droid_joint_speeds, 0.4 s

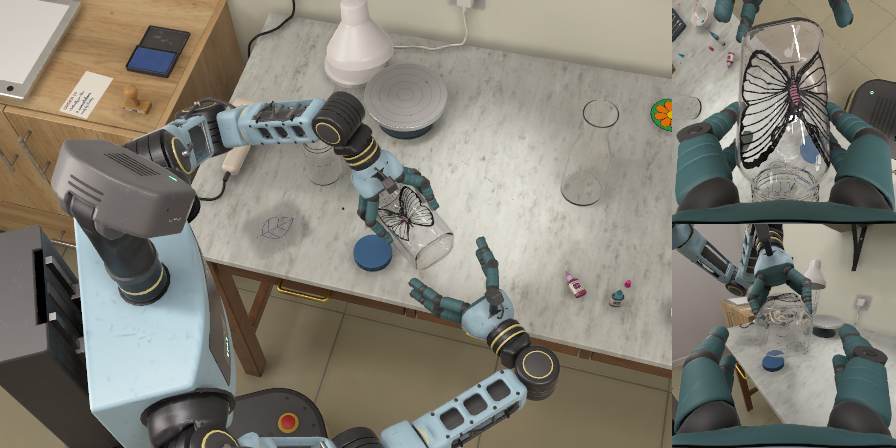R joints 40 1 -22 53 103 -92 0, 490 61 195, -33 94 -3, 94 33 1, 112, tips 19 -66 131, 19 66 131, -19 66 131, -19 -66 131. L joints 13 46 -10 129 63 -86 56, 448 184 191, 36 -43 -83, -92 -32 -24, 78, tips 19 47 131, 19 -48 131, -19 -45 131, -19 50 131. Torso joints 649. Camera 264 -606 1501, 4 52 -85, 97 -22 -9

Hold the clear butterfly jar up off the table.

[-0.04, -0.16, -0.04, -0.05, -0.03, 0.10, -0.12, 0.09, 0.000, 0.020, 0.000, 0.000, -0.019, 0.000, 0.000, -0.019, 0.000, 0.000, 0.019, 0.000, 0.00, 0.00, 0.00, 0.00, 0.00, 0.00, 0.00, 0.43, 0.000, 0.000, 0.000, 0.000, 0.000, 0.000, 0.000, 0.000, 0.000, 0.000, 0.000, 0.000, 0.000]
